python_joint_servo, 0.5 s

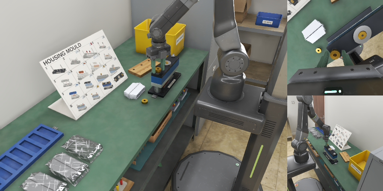R joints -19 23 116 0 41 -129, 388 44 146, 0 0 -100, -52 -85 0, 42. Torso joints 520. Base. Camera -60 1014 761, 39 -71 -59, -88 -47 -2
arm.servo_j([-0.332, 0.408, 2.020, -0.006, 0.710, -2.259])
arm.gripper.move(0.042)
torso.move(0.520)
base.move(0.000, 0.000, 0.000)

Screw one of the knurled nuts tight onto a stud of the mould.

arm.servo_j([-0.334, 0.410, 2.019, -0.005, 0.709, -2.898])
arm.gripper.move(0.000)
